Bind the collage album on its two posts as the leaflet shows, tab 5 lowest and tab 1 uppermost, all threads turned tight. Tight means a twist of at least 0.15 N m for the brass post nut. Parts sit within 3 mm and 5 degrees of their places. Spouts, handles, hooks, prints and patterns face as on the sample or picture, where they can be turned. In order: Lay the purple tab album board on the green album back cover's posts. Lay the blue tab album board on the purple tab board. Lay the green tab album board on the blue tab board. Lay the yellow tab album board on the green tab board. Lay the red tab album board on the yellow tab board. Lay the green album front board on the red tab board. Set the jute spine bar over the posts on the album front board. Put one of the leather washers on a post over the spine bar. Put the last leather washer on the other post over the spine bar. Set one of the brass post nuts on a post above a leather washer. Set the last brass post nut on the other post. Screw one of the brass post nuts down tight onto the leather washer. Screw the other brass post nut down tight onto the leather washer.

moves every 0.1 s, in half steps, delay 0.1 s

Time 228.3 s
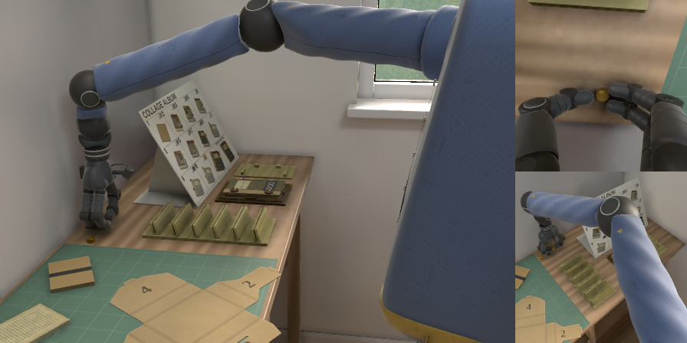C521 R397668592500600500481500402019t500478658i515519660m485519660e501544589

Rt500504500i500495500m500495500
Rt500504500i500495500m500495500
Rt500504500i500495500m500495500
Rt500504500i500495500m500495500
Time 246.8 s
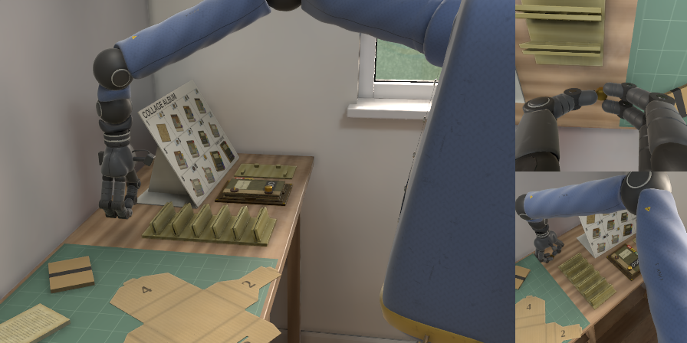C521 R416653577499600501479501402007t500483659i515512661m485512660e515522600

R591476549e575482554
R586482558500498497500e575484550
R580490566e574490546
R577498574e570500543
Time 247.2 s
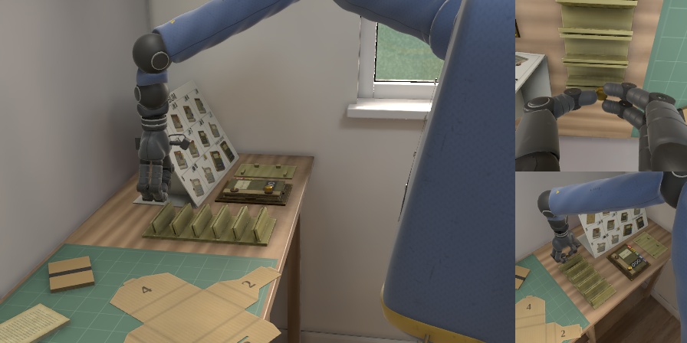C521 R436647588499600501480501402007t500483659i515512661m485512660e533516613

R573502576e570504540
R572504577498500499500e568506536
R572502577e571510536
R570500579501498498500e579532542
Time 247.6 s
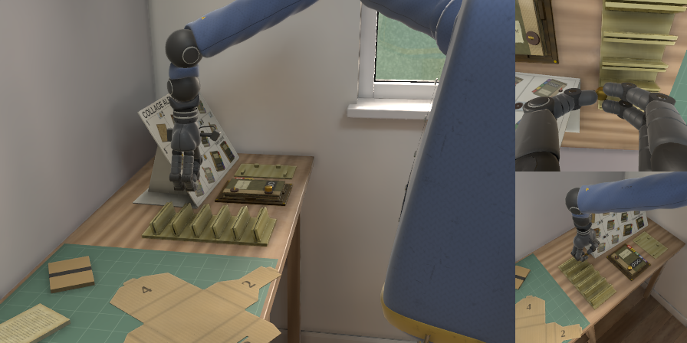C521 R452648606500600500480500402007t500483659i515512661m485512660e550515623

R570502579
R570504576
R562502567
R552502554
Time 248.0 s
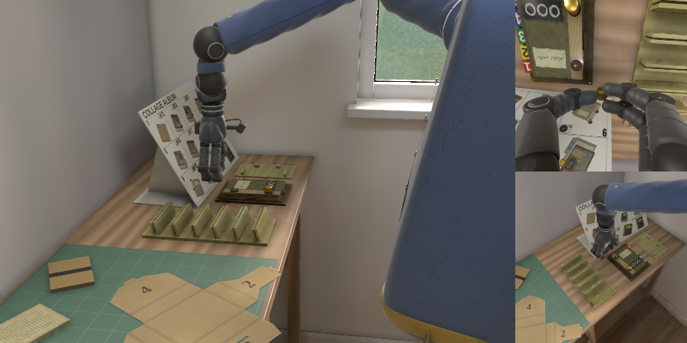C521 R468649623500600500481500402007t500483659i515512661m485512660e568520631

R534502535
R518506519
R508510506
R503512500e493506499
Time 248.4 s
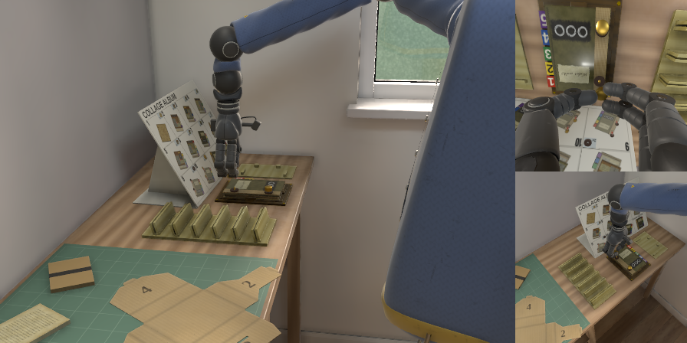C521 R476651633500600500481500402007t500483659i515512661m485512660e576522634

hold
hold
hold
hold
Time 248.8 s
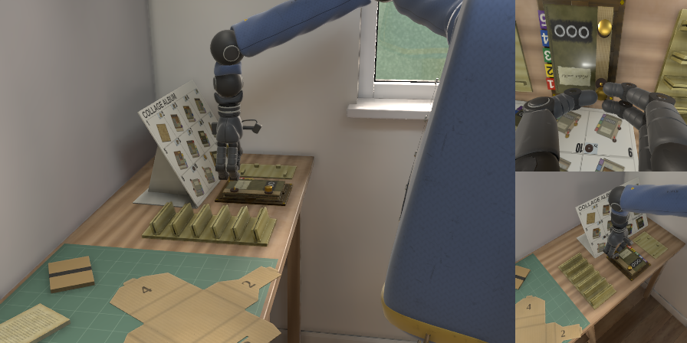C521 R476653633500600501481501402007t500483659i515512661m485512660e576522634

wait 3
R500498497
R502502497500498500500
R505506497
R507508498
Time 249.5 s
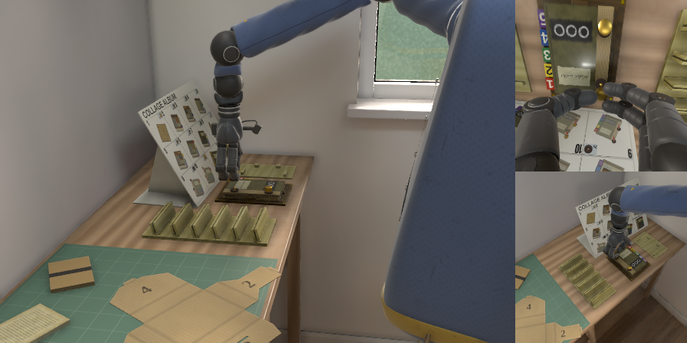C521 R476654633500600500482501402007t500483659i515512661m485512660e575522634

R504508498499500502500
R504506498
R504506498
R502508497
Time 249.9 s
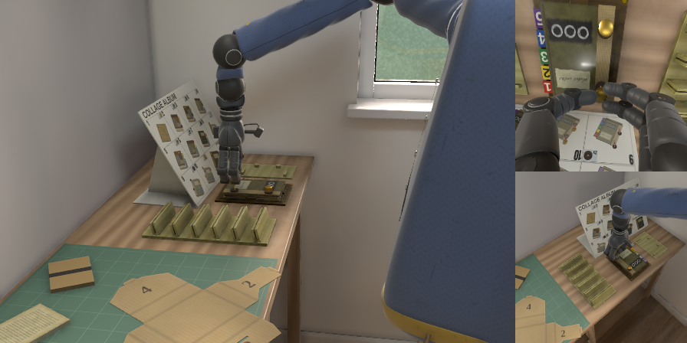C521 R477656633500600500482500402007t500483659i515512661m485512660e576524634

R500508497
R500508497
R500508497
R501506498
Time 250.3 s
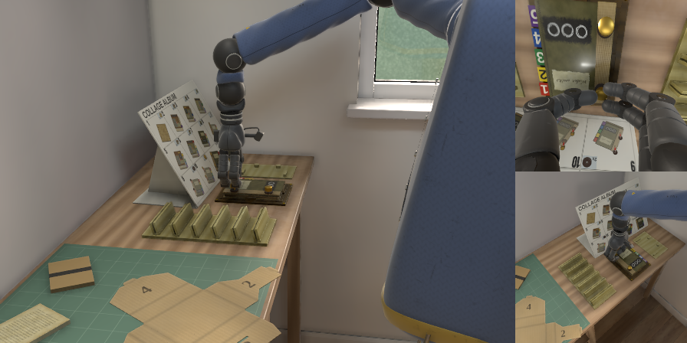C521 R477659633500600500482500402007t500483659i515512660m485512660e576525634

R501496498
hold
hold
hold
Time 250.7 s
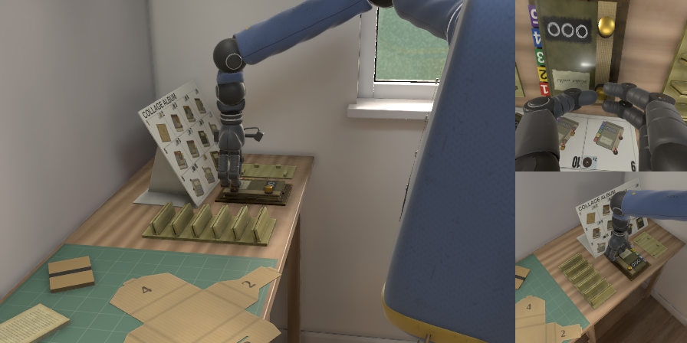C521 R477659633500600500482500402007t500483659i515512660m485512660e576525635

hold
hold
R502496497
R502494497501502498500
R502494497
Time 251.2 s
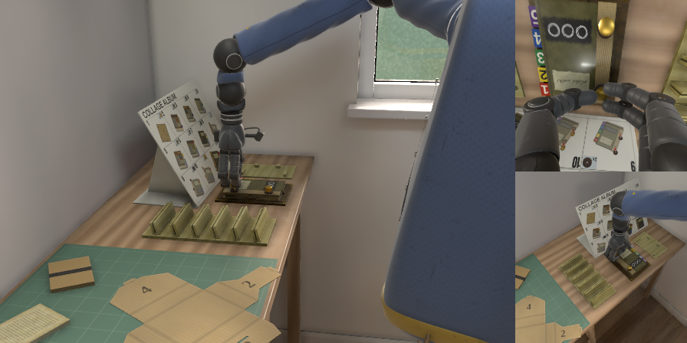C521 R477658633500600500482500402007t500483659i515512660m485512660e576525635

R502500497501500498500
R502504497
R501506498
R501506498
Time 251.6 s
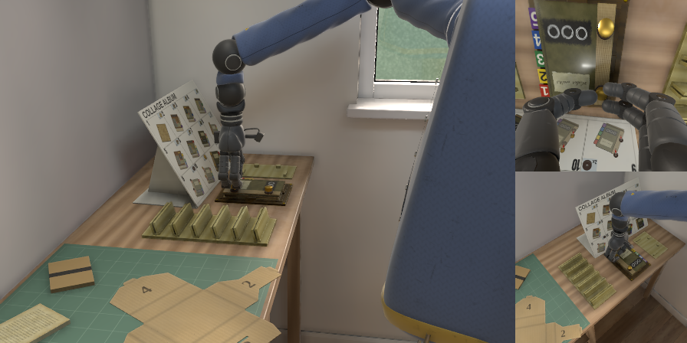C521 R478659633501600500482501402007t500483659i515512660m485512660e575525634

R501506498
R500496497
hold
hold
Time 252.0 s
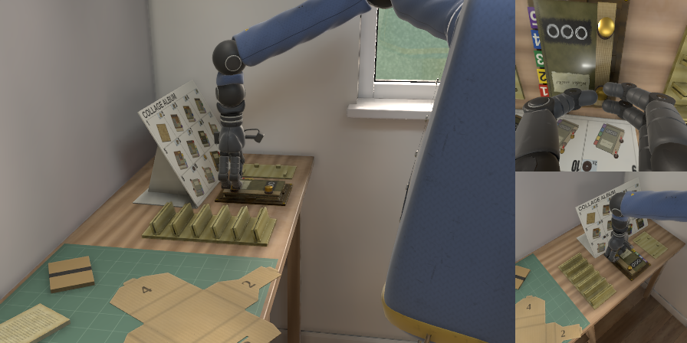C521 R477660633501600500482501402007t500483659i515512661m485513661e575526634

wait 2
Rt500504497i500494496m500494496
R501496498500510500500
R501496498502526501500
R501496498502548501500
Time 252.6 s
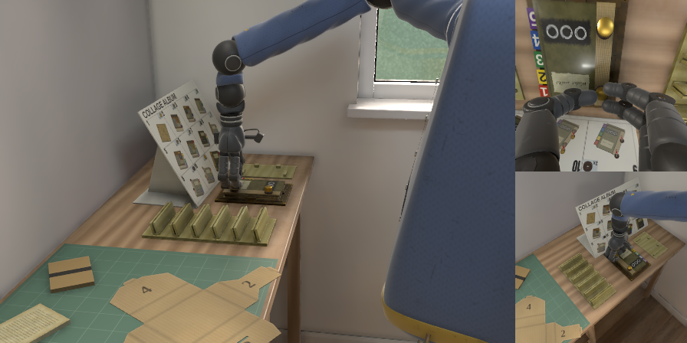C521 R477660633501600500479501402007t500483659i515512660m485512660e575526635

R501496498500576500500e502522504
R501496498500594500500
R501496498502598501500e506524505
R501496498502598501500
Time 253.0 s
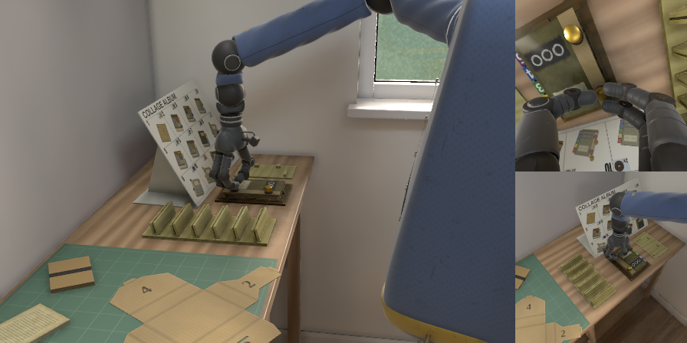C521 R477660633501600501432501426007t500482659i515512660m485512660e577530635

R501496498502598501500
R501496498500596503500t500502499i500497498m500497498e505522504
R503496500500596503500t500501500i500500501m500500501
R503496500502576501500t500498500i500502500m500502500
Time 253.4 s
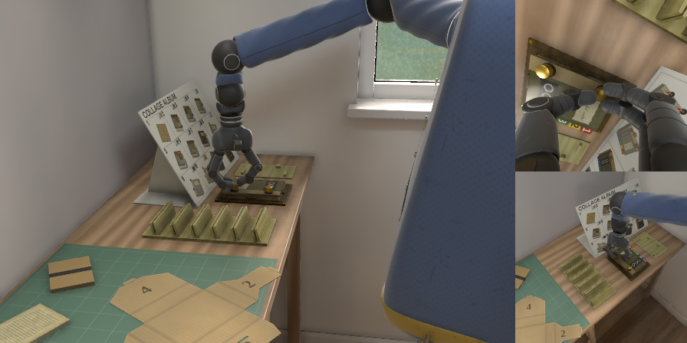C521 R477660633501600501400501492007t500482658i515512660m485512660e578535636

R501496498500538500500t500497500i500503500m500503500
R501496498t500495500i500504500m500505500
Rt500492500i500510500m500510500
Rt500490500i500516499m500513500
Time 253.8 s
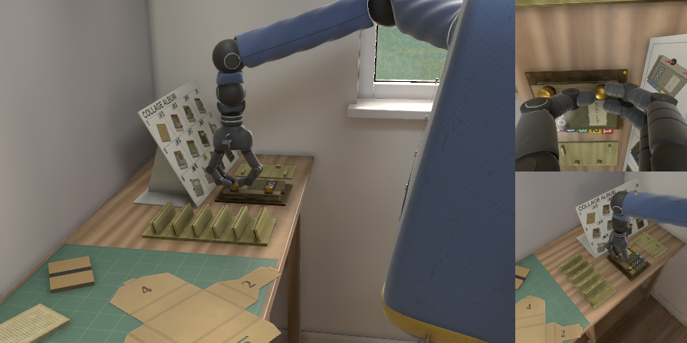C521 R478660633501600500404501527013t500480659i515515661m485515660e579537637

Rt500493500i500512499
R500494497i500506500
R500490497
R500482497
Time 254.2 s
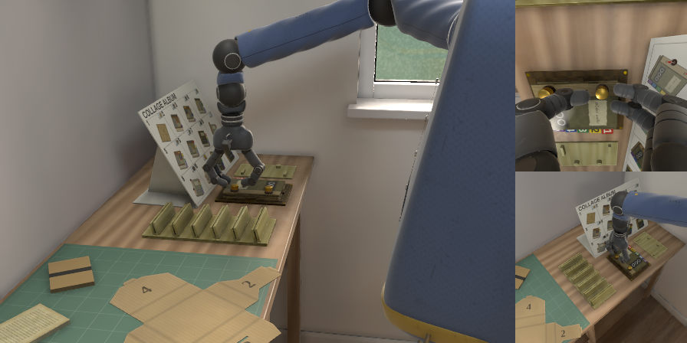C521 R478659633501600500404501527034t500471659i515528660m485527660e580537637

R501470496e497482498
R501458496e497462495
R500456497e495460493
R500464497e494476495
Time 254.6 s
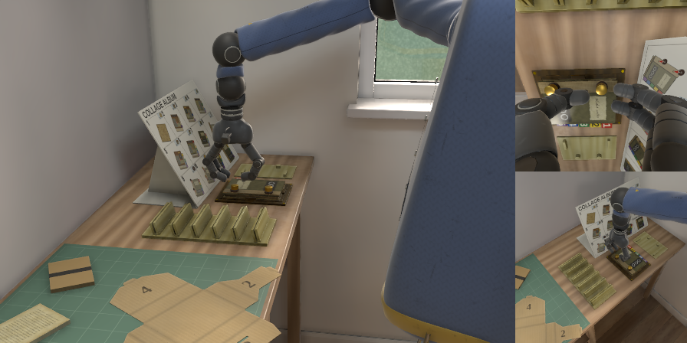C521 R478654633501600500404500527035t500470659i515528660m485528660e580532636

R500476497
hold
hold
hold
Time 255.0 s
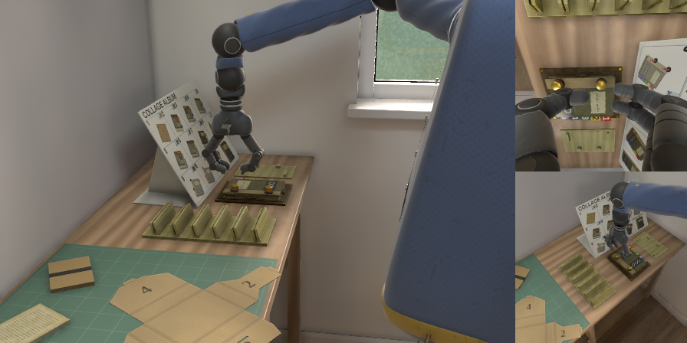C521 R478649633501600500404500527035t500470659i515528660m485528660e580528636

hold
Rt500499501i500501501m500501501
Rt500489511i500511510m500512510
Rt500471519i500533519m500534519
Rt500453518i500551517m500552517
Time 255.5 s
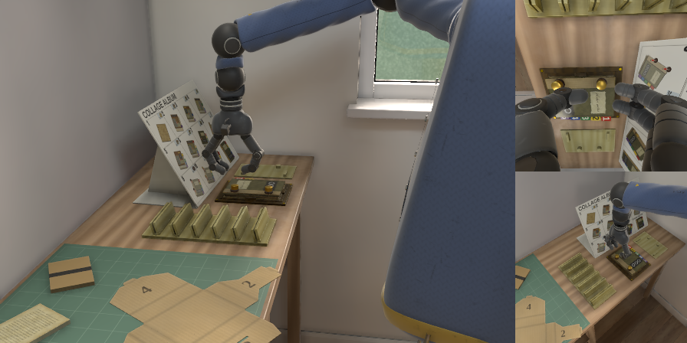C521 R478649633501600500404501527047t500465665i515534666m485534666e580528636

Rt500452508i500546508m500546508
Rt500469501i500528501
Rt500482497i500516498m500515498
Rt500492498
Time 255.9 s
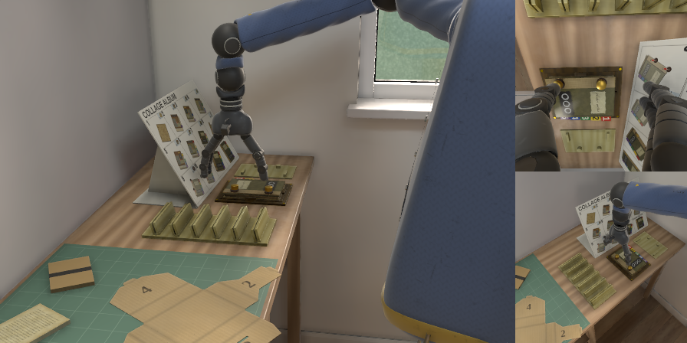C521 R478649633501600500404501527148t500414678i515585679m485584679e580528636

Ri500504499
R501496498500494500500t500507500i500494500m500494500
R501496498500474500500t500512500i500488500m500488500
R501496498500448500500t500511499
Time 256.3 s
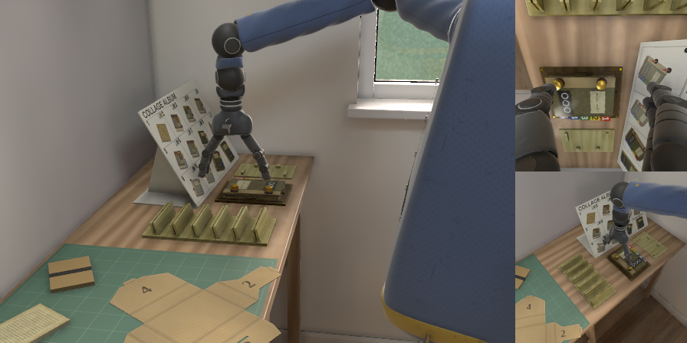C521 R478649633501600500403501522152t500413677i515587679m485587679e580528636

R501496498501424498500t500509499i500490499m500490499e491486495
R500496500501410498500t500507499i500490499m500490499
R498496499500406500500t500507500i500489499m500489499e489482494
R500496500498404499500t500506500i500489500m500489500
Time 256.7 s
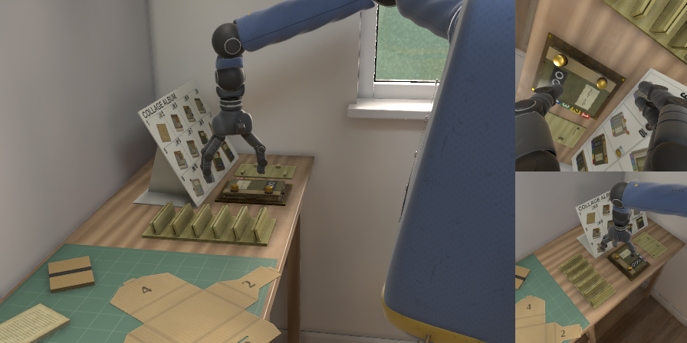C521 R478649634501600501407501463125t500425676i515572678m485572678e579525635

R500496500498404499500t500506500i500488500m500488500
R497496500500404500500t500507500i500487500m500487500e489482494
R496496499500404500500t500508500i500488500m500488500
R497496498501404498500t500508500i500488500m500488500e486478492
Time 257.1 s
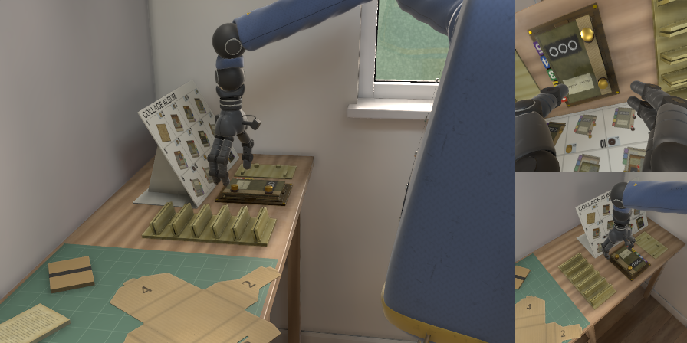C521 R477649634500600500456500410103t500433677i515558678m485558678e578520634

R498498499500404500500t500509500i500488500m500488500
R498496496500404500500t500509500i500488500m500488500e485478490
R498496496500404500500t500509500i500488500m500488500
R498494496501404498500t500509500i500488500m500488500
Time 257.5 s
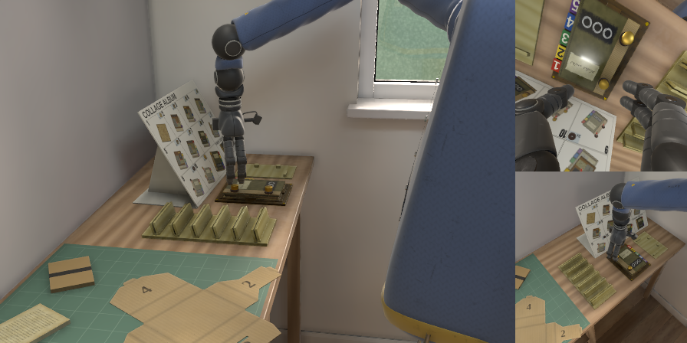C521 R477649634500600500528500404079t500443677i515544678m485544678e575514632

R500498497501404498500t500511500i500488500m500488500e482478488
R498498496500402500500t500512500i500488500m500488500
R499498494500402500500t500512500i500490500m500490500
R499500494500402500500t500512500i500495500m500495500e480478487
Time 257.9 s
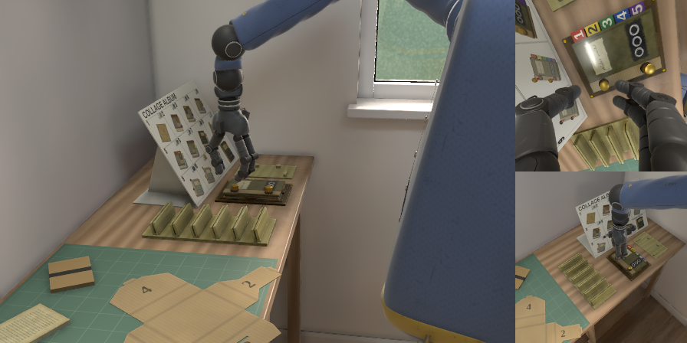C521 R476649634500600500586500449052t500456677i515531678m485530678e572508629

R501502493500400500500t500512500i500496500m500497500
R502504494501402498500t500512500i500498500
R502504494501406498500t500501500i500497500m500497500
R503504492500408500500t500502500i500499500m500499500e487494494
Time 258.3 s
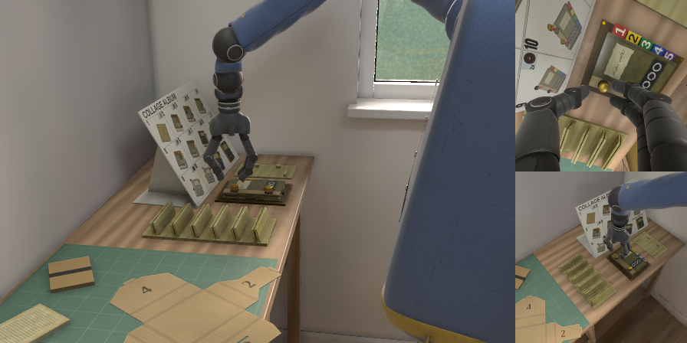C521 R476651633500600501598499522034t500470677i515526678m485526678e568503626

R505504494500408500500t500502500i500499500m500499500e496506502
R505502497500408500500t500507498i500497499m500497499e498510503
R504502495500408500500t500501500i500499500m500499500e498510503
R504500495500408500500t500501500i500501500m500501500e499512504
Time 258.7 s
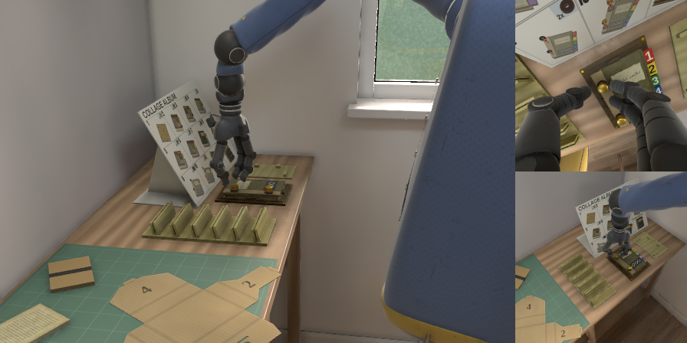C521 R477652632500600500560500580029t500473676i515524678m485524678e567501625

R504500495500420500500e505522509
R504500495500440500500e513532516
R504500498501464498500e507530513
hold
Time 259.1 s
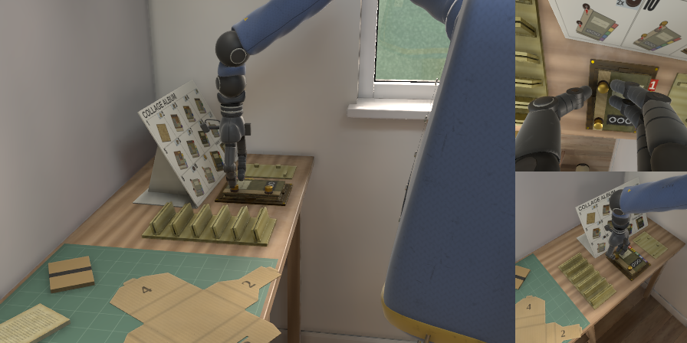C521 R478653632500600500510500599030t500472676i515525678m485525678e570504627

hold
hold
R499506494t500504500i500496500m500496500e498520506
R499516494e500532510
